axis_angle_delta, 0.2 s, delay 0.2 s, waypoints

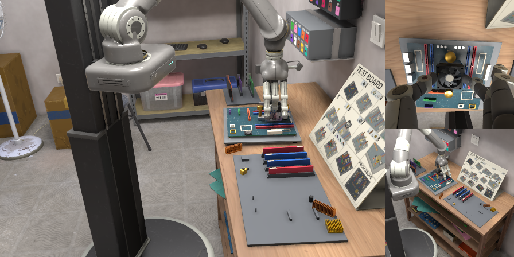R 480 286 95, 0 0 -100, 28 -96 0, 53, tips 0 -40 175, 30 103 174, 0 37 177, -30 96 175. Base. Camera 713 -1104 717, -33 83 -46, 94 34 -7

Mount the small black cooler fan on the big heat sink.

position: 0.0 0.0 -0.4; rotation: 0.87 -0.31 0.39 0.3; gripper: 3.9; thumb: 0.0 2.2 -0.5; index: 0.0 0.5 -0.4; middle: 0.0 -3.1 -1.0; ring: 0.0 0.0 0.0
base: 0.0 0.0 0.0
